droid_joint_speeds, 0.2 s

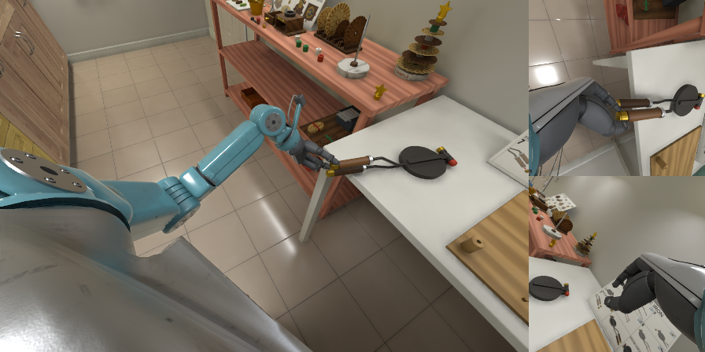R joints 51 24 -8 111 30 -80 8, 624 -241 290, 49 11 -87, 84 19 50, 12, tips 15 28 124, 15 67 126, 6 44 74. L joints 30 21 -11 96 55 -80 115, 560 143 66, 29 -93 -21, -22 -27 94, 11, tips 15 -28 124, 15 -65 125, 7 -44 74. Torso joints 274. Base. Head 38 52. Camera 140 46 521, 48 38 -79, 62 -79 0

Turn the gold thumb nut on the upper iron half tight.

[0.00, 0.00, 0.00, 0.00, 0.00, 0.00, 0.00, 0.87, 0.000, 0.000, 0.000, 0.000, 0.000, 0.000, 0.000, 0.000, 0.000, -0.08, 0.08, -0.21, 0.37, -0.57, 0.14, 0.05, 0.86, 0.000, 0.017, 0.000, -0.003, 0.000, 0.001, 0.000, 0.000, 0.000, 0.000, 0.000, 0.000, 0.00, 0.00, 0.00]
